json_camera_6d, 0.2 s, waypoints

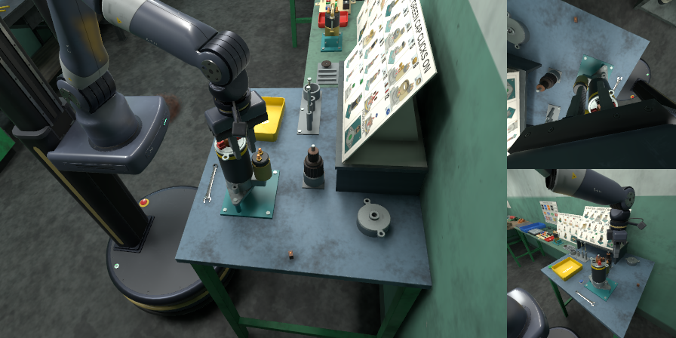R -20 -42 757, 13 63 76, -88 42 -20, 24. Base. Camera 793, -14 -63 -76
{"arm": {"position": [-0.020, -0.042, 0.757], "rotation": [0.448, 0.648, -0.616, -0.884, 0.423, -0.199], "gripper": 0.024}, "base": [0.000, 0.000, 0.000]}

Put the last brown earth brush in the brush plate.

{"arm": {"position": [0.003, 0.003, 0.765], "rotation": [0.376, 0.675, -0.635, -0.916, 0.372, -0.147], "gripper": 0.024}, "base": [0.000, 0.000, 0.000]}
